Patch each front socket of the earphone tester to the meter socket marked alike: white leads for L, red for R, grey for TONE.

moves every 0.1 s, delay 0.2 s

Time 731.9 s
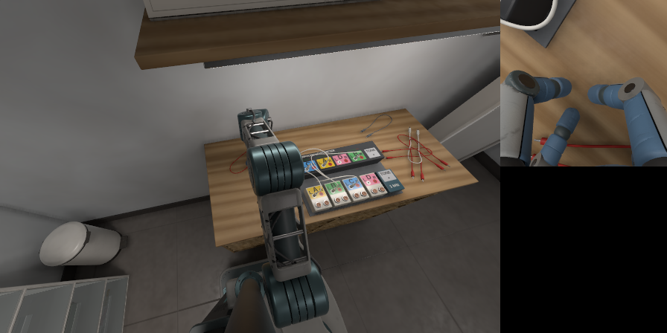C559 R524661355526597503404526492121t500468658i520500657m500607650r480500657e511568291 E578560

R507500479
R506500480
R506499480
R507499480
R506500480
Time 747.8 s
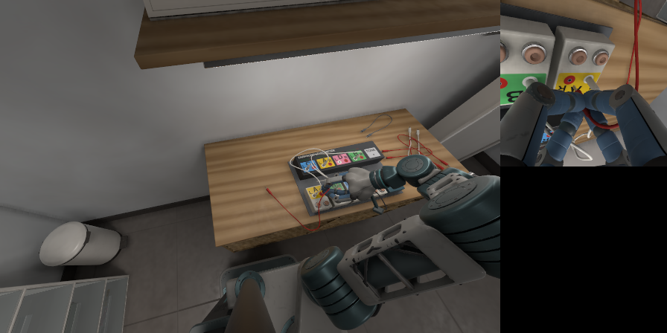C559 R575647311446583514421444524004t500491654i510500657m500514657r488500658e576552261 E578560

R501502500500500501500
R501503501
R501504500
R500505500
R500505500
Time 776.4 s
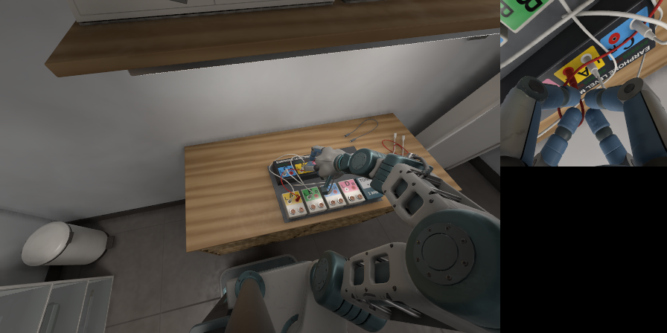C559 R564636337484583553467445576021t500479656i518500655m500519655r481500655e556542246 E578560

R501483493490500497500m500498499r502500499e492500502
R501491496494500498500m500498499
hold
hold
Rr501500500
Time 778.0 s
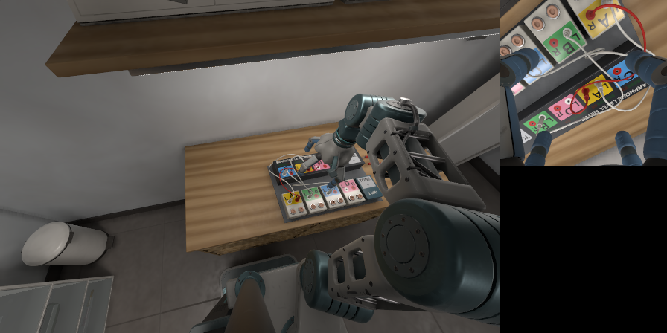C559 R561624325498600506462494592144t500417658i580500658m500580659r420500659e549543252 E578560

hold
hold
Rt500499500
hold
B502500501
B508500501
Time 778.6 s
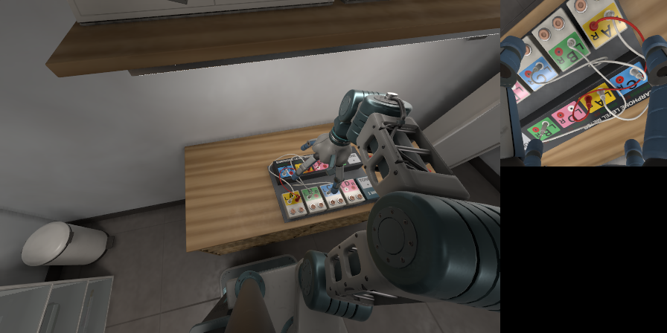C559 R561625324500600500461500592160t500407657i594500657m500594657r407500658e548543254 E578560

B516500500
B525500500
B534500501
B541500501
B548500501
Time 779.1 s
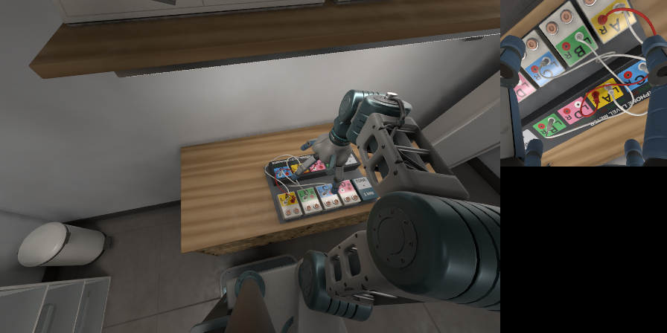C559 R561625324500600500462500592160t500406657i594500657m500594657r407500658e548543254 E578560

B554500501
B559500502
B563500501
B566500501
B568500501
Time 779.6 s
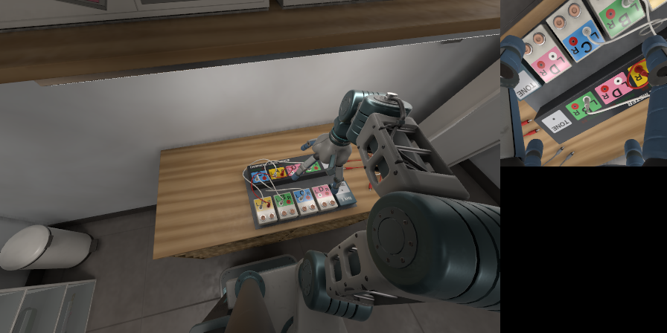C559 R561625324500600500462500592160t500406657i594500657m500594657r407500658e548543254 E578560

B569500501
B569500501
B568500501
B566500501
B563500501
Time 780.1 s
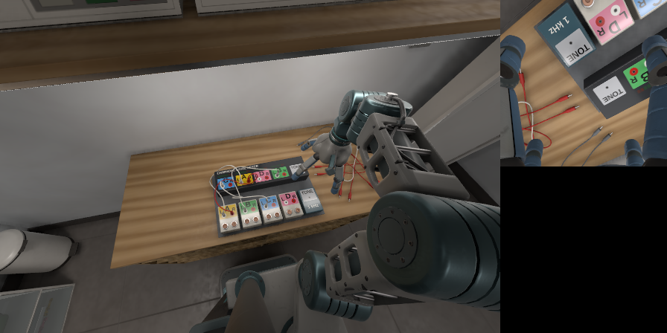C559 R561625324500600500462500592160t500406657i594500657m500594657r407500658e548543254 E578560

B558500501
B552500501
B546500501
B539500501
B532500500
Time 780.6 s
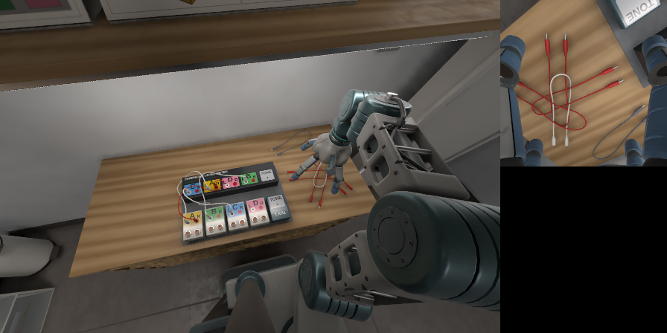C559 R560625324499600500461500592160t500406657i594500657m500594657r407500658e547543254 E578560

B524500500
B515500500
hold
hold
hold
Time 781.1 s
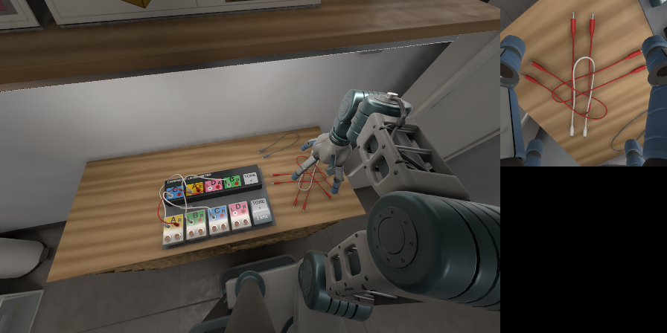C559 R560625324499600500461500592160t500406657i594500657m500594657r407500658e547543254 E578560

hold
hold
hold
Rt500505500i507500496m500501498r493500497
Rt500513503i517500491m500495501r483500491
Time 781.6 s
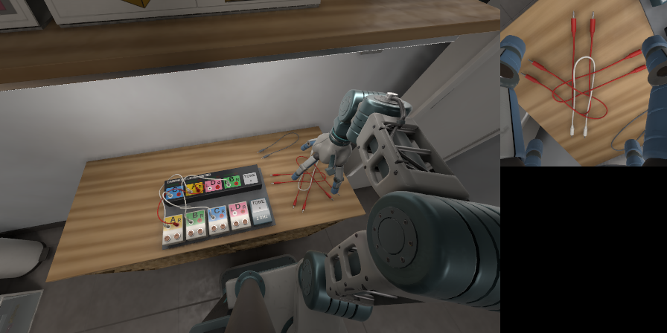C559 R561625324500600500461500592160t500406657i594500657m500594657r407500658e548543254 E578560

Rt500536507i517500490m500480506
Rt500536505i514500492m500480506r486500492
Rt500536501i507500495m500480505r492500494
Rt500535495m500480503
Rt500531494m500480502r498500498
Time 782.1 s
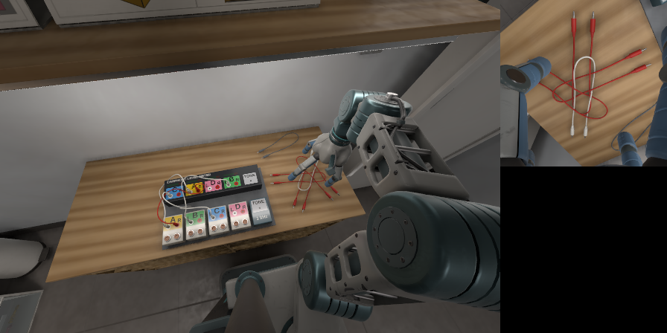C559 R561625324500600500462500592117t500442664i612500648m500578662r389500649e548543254 E578560

Rm500480501
Rm500480500
Rm500480499
Rm500480497
Rm500481496
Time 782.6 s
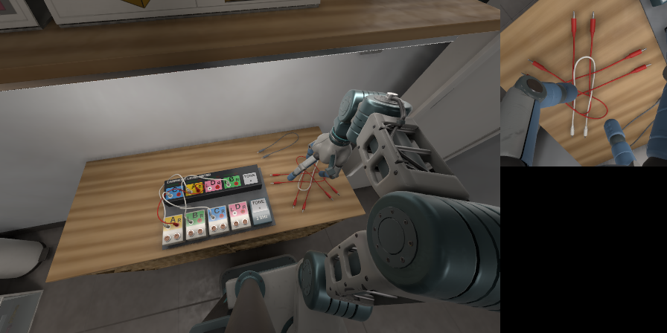C559 R561625324500600500462500592053t500477657i614500646m500549664r386500646e548543254 E578560

Rm500485496
R500503504500501500500m500488496
R501507512500503500500m500492496
R503513522500506500500
R504520530500511500500
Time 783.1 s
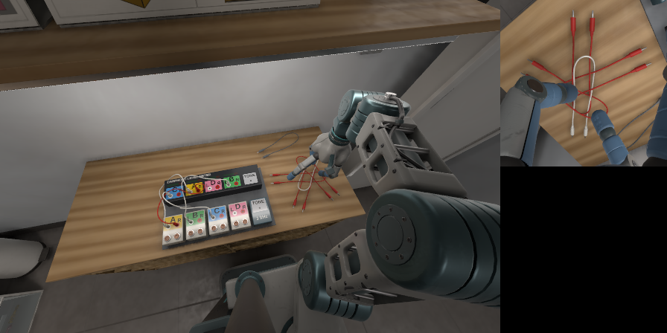C559 R561625325500600500463500593029t500477657i614500646m500526659r386500646e548543255 E578560

R506525536500516500500
R506527540500519500500
R506527542501521499500
R506528543501522499500
R506528542501521500500
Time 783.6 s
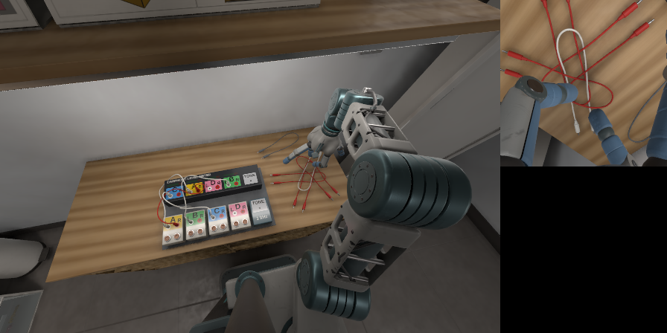C559 R563637342499600499487501599026t500477657i614500646m500522657r386500646e550550273 E578560

R506529540501519500500
R505528533501515499500
R503527525501510499500
R502524515502505500500
R501520507
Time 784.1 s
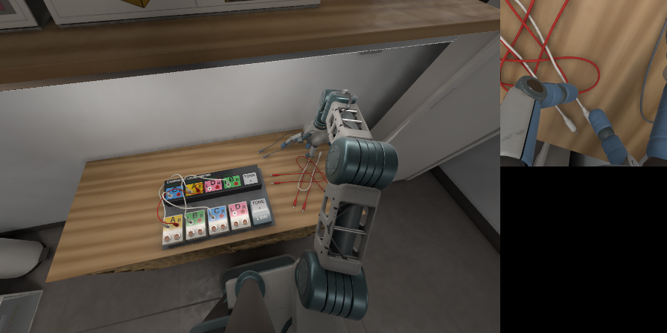C560 R566652362500600498520501598026t500477657i614500646m500522657r386500646e553567293 E578560

R501512501
R500505500
hold
hold
R501507499500505500500
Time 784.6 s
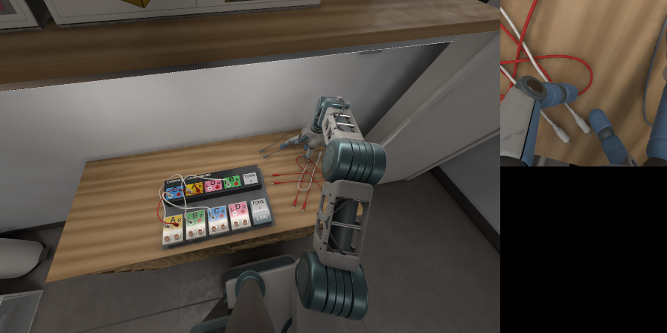C559 R566659365500600500523500597026t500477657i614500646m500522657r386500646e554573297 E578560

R503514498500509500500
R503518498500508500500
R501515499500505500500
R500509499
hold
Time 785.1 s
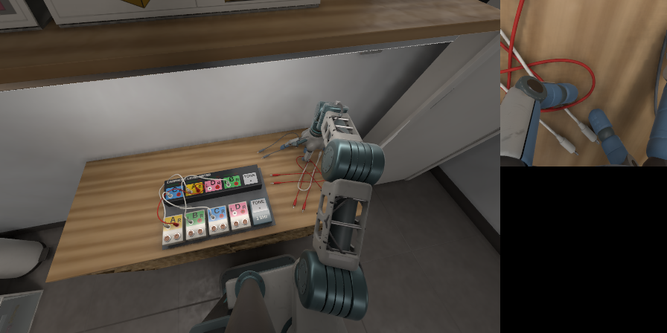C559 R567665364500600500532500595026t500477657i614500646m500522657r386500646e554574297 E578560

hold
Rt500500501m500500501
hold
Rt500511501m500492500
Rt500511501m500492500
Rt500511501m500492500
Rt500511500m500489497
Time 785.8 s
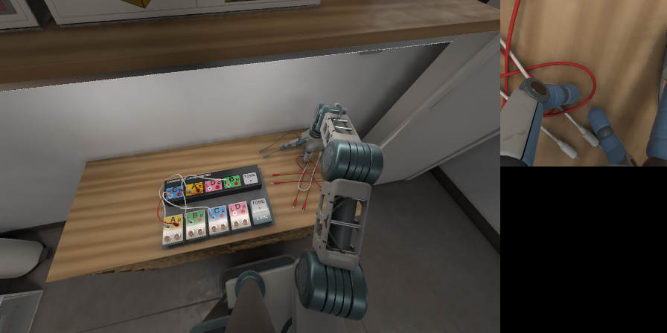C559 R567666364500600500533500594018t500483659i614500646m500519658r386500646e554575298 E578560

Rt500514497m500488495
Rt500515494m500490496
Rt500510492
Rt500501496
Rt500497498
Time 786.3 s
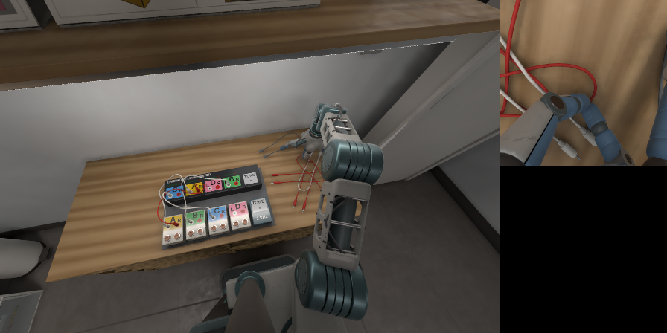C559 R567666364500600500533500594000t500497658i614500646m500511657r386500646e554575298 E578560

Rt500497500
Rm500495497
R499501500
hold
Rt500490500m500510502
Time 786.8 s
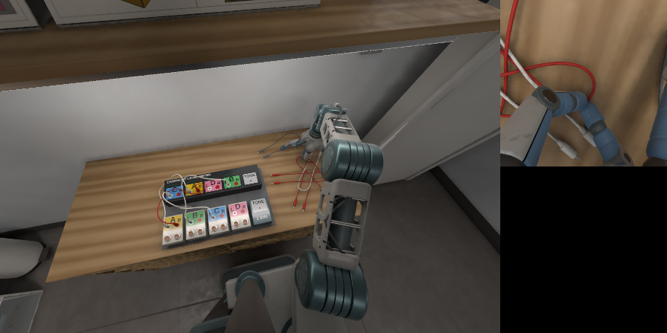C559 R567666364500600500533500594000t500492657i614500646m500507655r386500646e554575298 E578560

Rm500511502
Rt500489500
R500500500t500488501
Rt500488502m500506502
Rt500491503m500507503
Rt500497503m500507503
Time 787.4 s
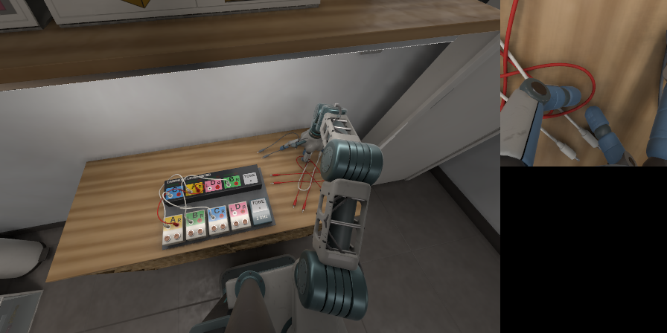C559 R567666364500600500533500594017t500481657i614500646m500516656r386500646e554575298 E578560

R501501499t500505503m500506503
Rt500511502m500503502
Rt500513500m500498501
Rt500518495m500495498
Rt500513492
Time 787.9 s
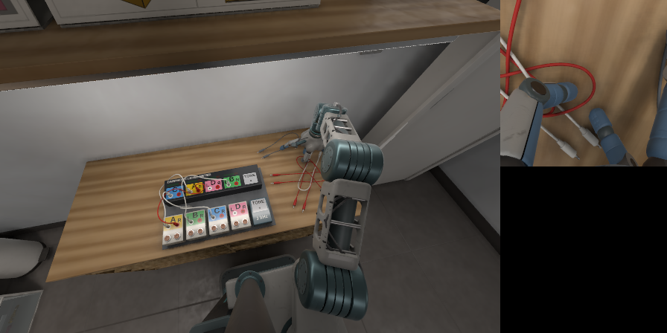C559 R567666364500600500533500594026t500478660i614500646m500523660r386500646e554575298 E578560

Rt500502495m500493496
Rt500491500m500493495
R500502500t500488503m500493495
R500502500t500491503m500498498
Rt500494503m500503502
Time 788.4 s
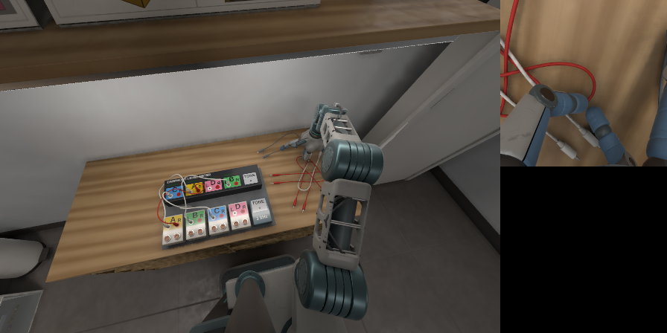C559 R567666364500600500533500594005t500491654i614500646m500516656r386500646e554575298 E578560

Rt500491504m500505504
Rt500488505
Rt500485506
Rt500485505
Rt500493503m500490498
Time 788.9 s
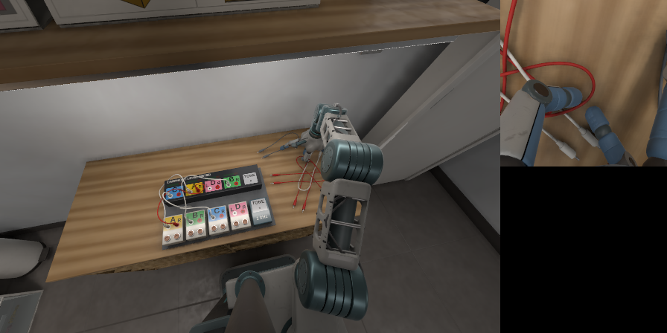C559 R567666364500600500533500594015t500483657i614500646m500517657r386500646e554575298 E578560

Rt500513499
R499505499t500513500m500489497
hold
Rm500497499
R501504501
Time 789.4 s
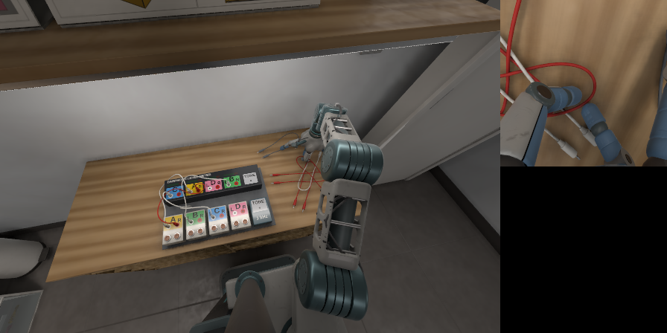C559 R567666364500600500533500594002t500487659i614500646m500509656r386500646e554575298 E578560

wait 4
Rt500489501m500510502
Rt500489499
Rt500489499m500510502
Rt500488499
Rt500485502m500505501
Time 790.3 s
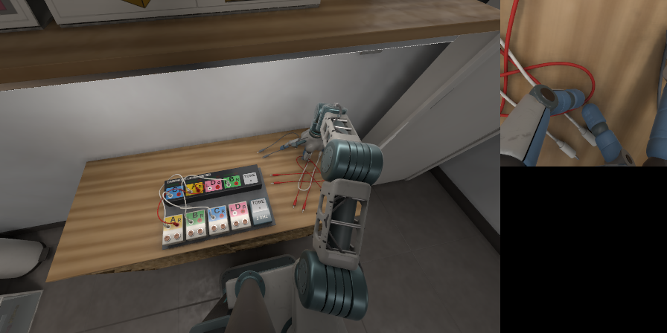C559 R567666364500600500533500594007t500487658i614500646m500513657r386500646e554575298 E578560

Rt500487505m500507502
Rt500496505m500509503
Rt500511502m500505502
Rt500511502m500499500
Rt500511501m500496499
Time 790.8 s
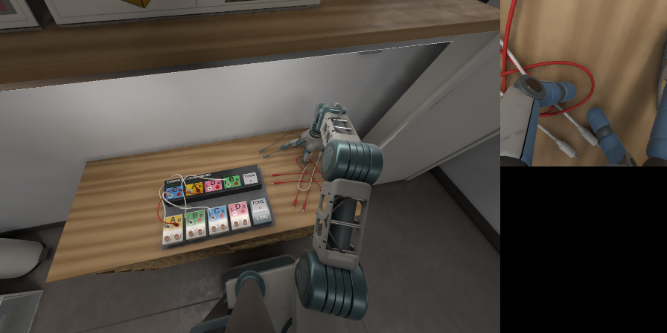C559 R567666364500600500533500594027t500475659i614500646m500521658r386500646e554575298 E578560

R501506501t500511499m500496499
Rt500507498m500497499
Rt500501497
R501504501t500489499
R501501500t500489499
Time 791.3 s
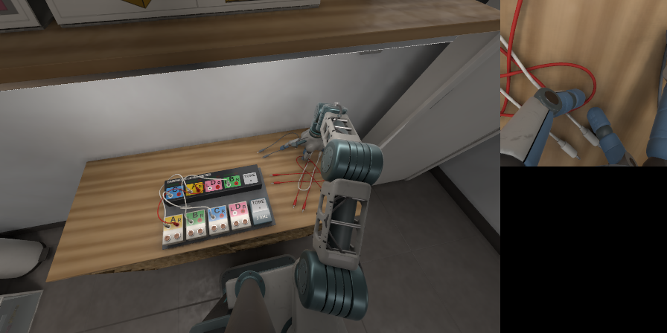C559 R567666364500600499533501594010t500490660i614500646m500519658r386500646e554575298 E578560

R502499498500504500500t500489498
R505498496499510500500t500486500
R507499497498514501500t500495501
R507502497498515501500t500503502
R505504498498512501500t500508500
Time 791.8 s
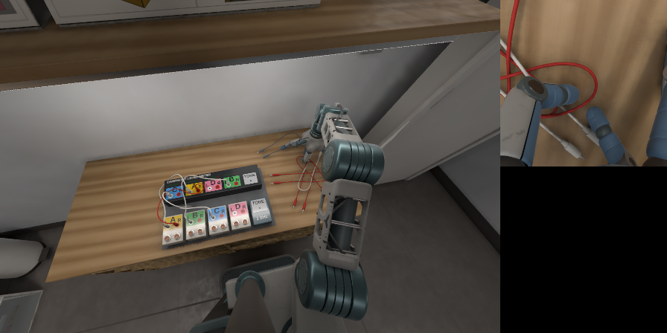C559 R568666363500600499539501592021t500477657i614500646m500518657r386500646e554575298 E578560

R502502499t500507499
Rt500508499m500501501
Rt500503500m500503502
Rt500500501m500504503
Rt500508499m500501502
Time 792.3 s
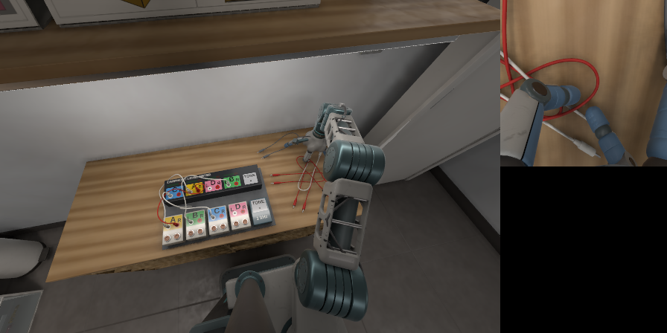C559 R570666363498600497553504585015t500483657i614500646m500516657r386500646e556577298 E578560

Rt500508499m500491499
hold
Rm500491498
Rm500489497
Rm500487494
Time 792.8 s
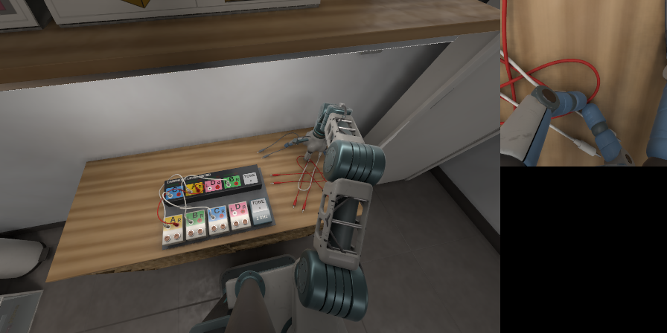C559 R570666362498600497553504584000t500491657i614500646m500510656r386500646e556576298 E578560

R499501499m500484491
Rm500490493
Rm500495495
Rm500496496
R499502500500500500500m500497497
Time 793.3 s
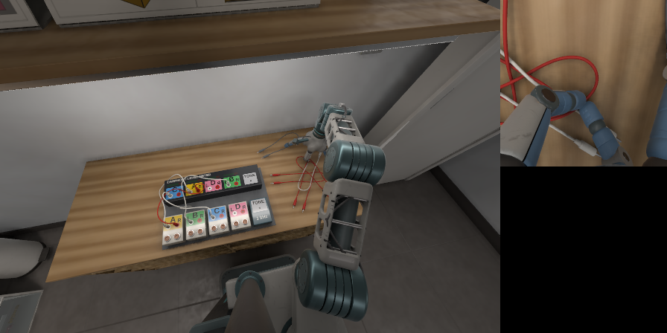C559 R570666362498600497553504584000t500490657i614500646m500506656r386500646e556576298 E578560

Rm500497498
Rt500502499
Rt500503499
R500495500500498500500t500504498
R500484500500494500500t500505498
R503471495501487500500t500502499
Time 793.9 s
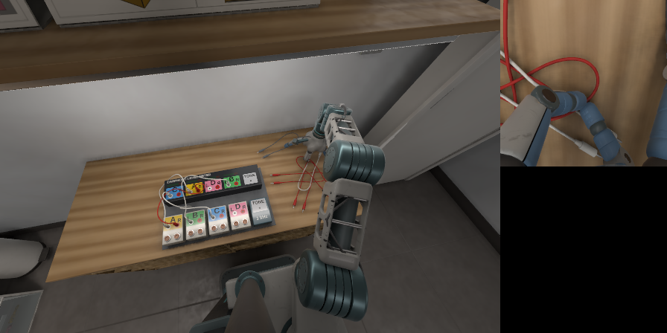C559 R570666362498600497554504584000t500491657i614500646m500508655r386500646e556577298 E578560

R507462486501480500500t500501500
R516465473501472500500e504467475
R523477460501466501500e508464467
R528489451501462501500t500501499
R530495448501461500500
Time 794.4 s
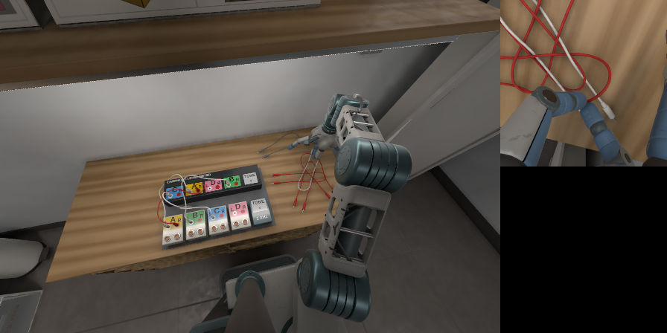C559 R574651354499600498521502598000t500491657i614500646m500508655r386500646e557566291 E578560

R529497448501462500500
R527499450500466500500m500496498
R517500467499480500500
R506501488499493500500
hold
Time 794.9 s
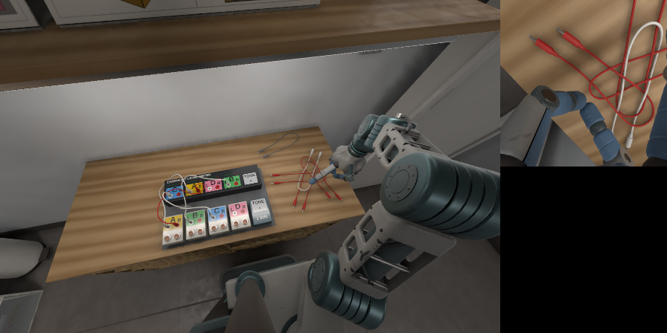C559 R589649329499600500458500591000t500491657i614500646m500507655r386500646e564551271 E578560

hold
R500499500
R502503496500498500500
R509511484500491500500
R514518476501487499500
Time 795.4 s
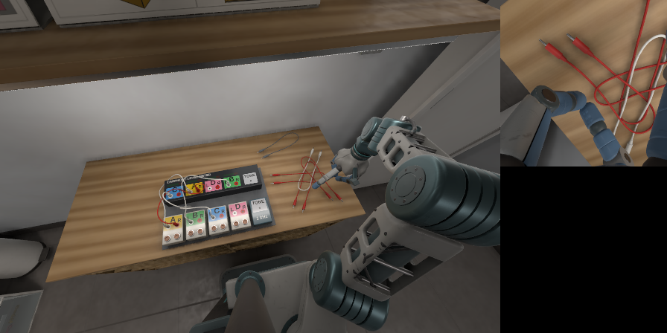C559 R589649327499600500456500590000t500491657i614500646m500507655r386500646e565550269 E578560

R510520483501491499500
R503517494
R500510500
hold
hold
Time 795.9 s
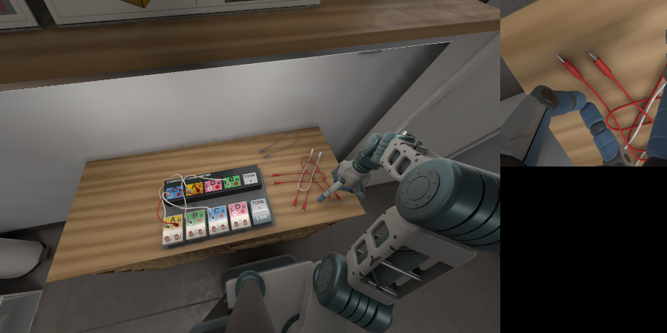C560 R593658321500600500444500583000t500491657i614500646m500507655r386500646e568550267 E578560

hold
Rt500496501i498500502m500505503r502500502
Rt500489498i485500509m500508500r516500509
Rt500489498i485500509m500508500r514500508
Rt500487500i482500510m500519507r518500510
Rt500485502i481500508m500519507r519500508
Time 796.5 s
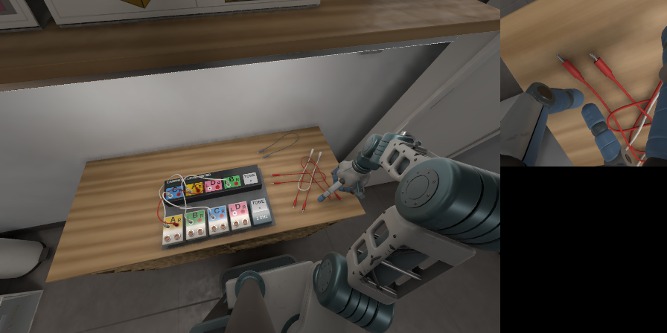C559 R593658321500600500445500583008t500485656i607500650m500512656r393500650e568550268 E578560

Ri481500507m500519506r519500507
Ri480500506m500520504r520500506
Ri480500505m500520503r520500505
Ri480500504m500520502r520500504
Ri480500503m500520501r520500503
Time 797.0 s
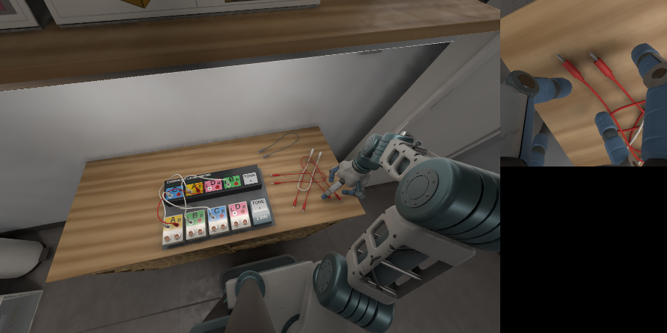C559 R593658321500600500445500583051t500468658i580500662m500537664r420500661e568550268 E578560

Ri480500501m500520499r520500501
Ri480500500m500520498r520500500
Ri480500499m500520497r520500499
Ri497500498m500513497r504500498
Ri480500497m500520495r520500497
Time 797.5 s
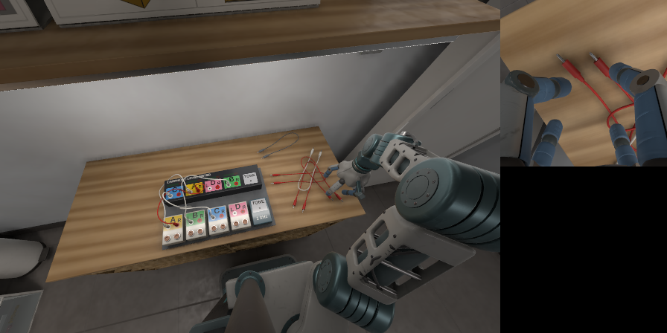C559 R593658321500600500445500583080t500468658i551500665m500567664r449500665e568550268 E578560

Ri480500496m500520494r520500496
Ri481500496m500520493r519500496
Ri486500496m500519492r514500496
Ri492500496m500519490r508500496
Rm500518490
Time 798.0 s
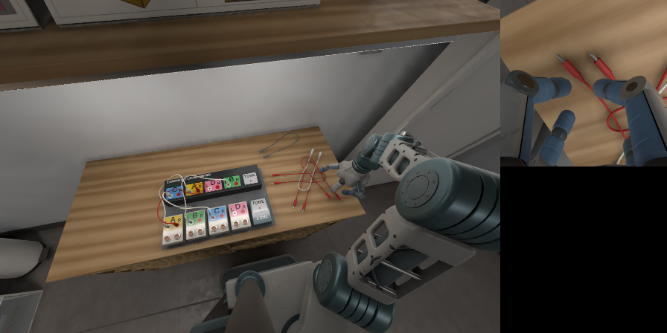C559 R593658321500600500445500583107t500468658i527500661m500594657r473500660e568550268 E578560

Ri497500498m500514491
hold
hold
R502503489500502500500
R504507480500503501500
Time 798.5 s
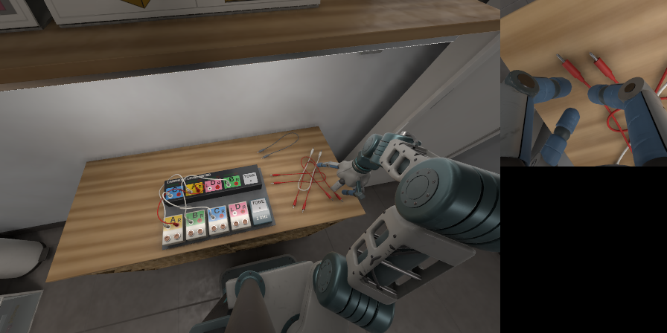C559 R593658321500600500445500583128t500468658i520500657m500615645r480500657e568550268 E578560

R505511480500503501500
R504513486
R501512493
R501509498
R500507500
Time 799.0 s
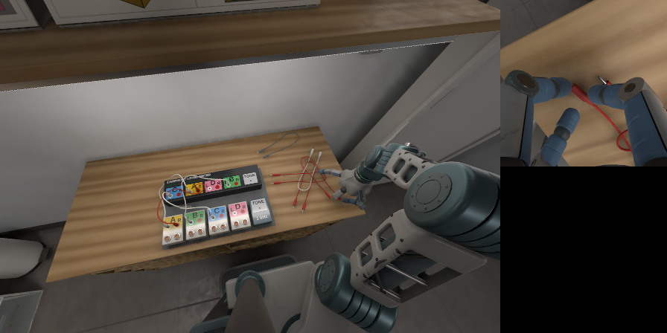C559 R595663313499600500447500585129t500468658i520500657m500616644r480500657e570549265 E578560

R500505500
R500504500
R500503500t500500499
Rt500499499
hold
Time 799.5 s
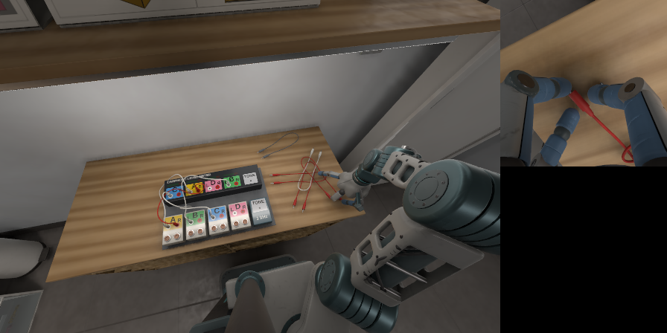C559 R595666313499600500448500585129t500468658i520500657m500616644r480500657e571551267 E578560

hold
Rt500499501
Rt500499502
Rt500500502i492500500r508500500
hold
Rt500501501i492500500r508500500
Ri492500499r508500499
Ri490500497r510500498
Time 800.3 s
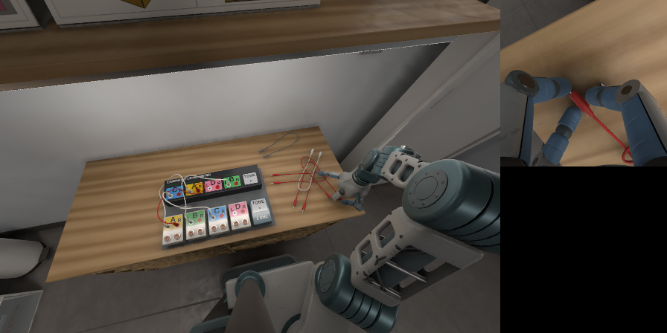C559 R595666313500600500448500585129t500468658i515500658m500616644r484500657e571551267 E578560

Rt500499499i488500496
Rt500499498i486500494r512500496
Rt500498497i484500492r515500493
Ri483500490r517500490
Rt500499500r518500490
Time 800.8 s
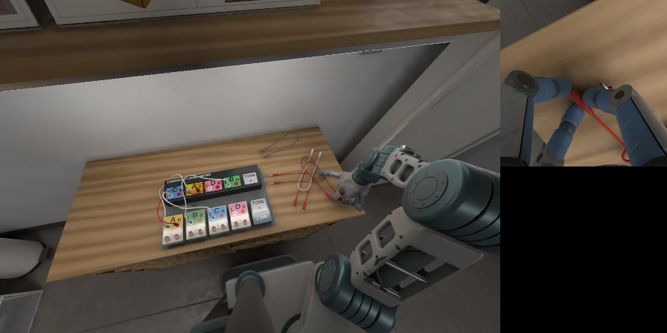C559 R595666313500600500448500585130t500467657i512500659m500616644r488500659e571551267 E578560

hold
hold
R500498499500504500500
R500493499500510500500
R500490500500517500500
R500490500500522500500
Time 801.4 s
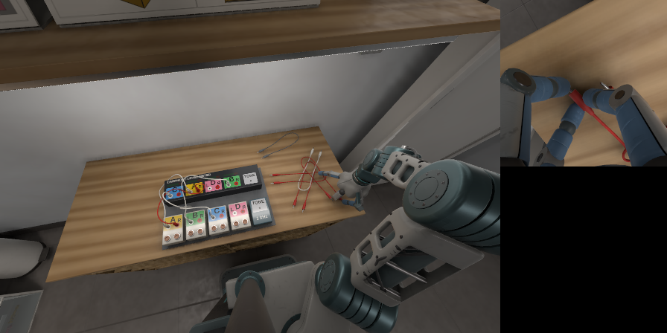C559 R595666313500600500449500586131t500466656i512500659m500616644r488500659e571550267 E578560

R500493501500524500500
R500497500500523500500
R500500500500514500500
R500500500
hold
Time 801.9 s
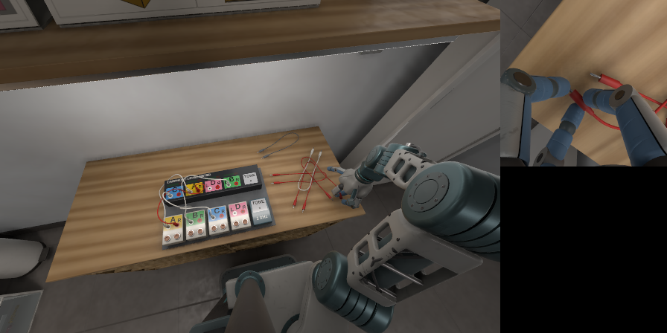C559 R595662313500600500484500599131t500466656i512500659m500616644r488500659e569549265 E578560

hold
hold
Rt500501501i492500495m500485509r508500495
Ri488500493m500484510r509500494
Ri485500492m500482510r511500494
Ri483500490m500481509r514500492
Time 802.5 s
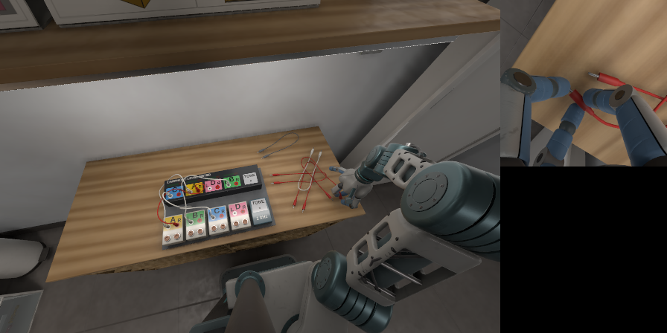C559 R595662313500600500488500599129t500466657i513500659m500614646r488500659e568549265 E578560

Ri483500490m500481508r517500490
Ri483500490m500480507
Rm500480505
Rm500480504r517500490
Rm500480503
